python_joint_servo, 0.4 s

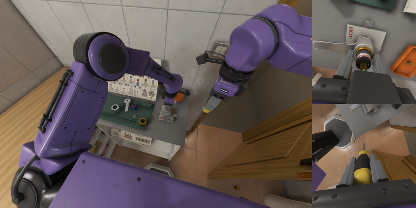R joints 145 40 67 114 98 108 -40, 377 -118 357, 0 0 -100, 94 -33 0, 30. L joints 130 -9 27 88 -8 -52 144, 508 32 98, 0 0 -100, 100 0 0, 46. Torso joints 798. Base. Head 14 54. Camera 121 18 654, 56 14 -81, 25 -97 0
right.servo_j([2.534, 0.698, 1.166, 1.995, 1.717, 1.884, -0.700])
right.gripper.move(0.030)
left.servo_j([2.266, -0.160, 0.469, 1.538, -0.133, -0.912, 2.506])
left.gripper.move(0.046)
torso.move(0.798)
base.move(0.000, 0.000, 0.000)
head.move(0.248, 0.951)

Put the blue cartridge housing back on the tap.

right.servo_j([2.535, 0.698, 1.167, 1.997, 1.718, 1.885, -0.699])
right.gripper.move(0.020)
left.servo_j([2.355, -0.132, 0.497, 1.556, -0.083, -0.998, 2.517])
head.move(0.246, 0.950)
